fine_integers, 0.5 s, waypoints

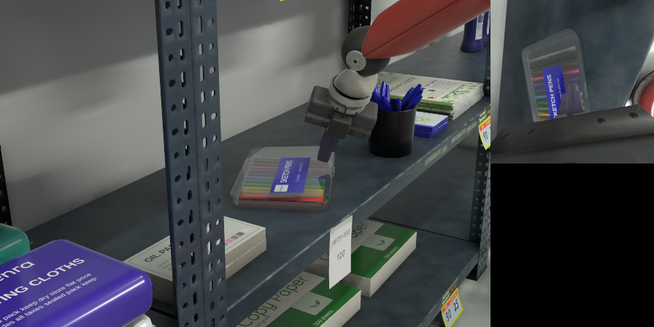R -12 -499 57, -21 -42 -88, -46 84 -29, 0. Camera 1027 53 469, -77 -54 -34, -56 83 -2
-1204,-49913,5693,6141,-27158,5355,0

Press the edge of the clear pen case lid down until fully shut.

-1145,-49877,4832,6135,-27154,5351,0
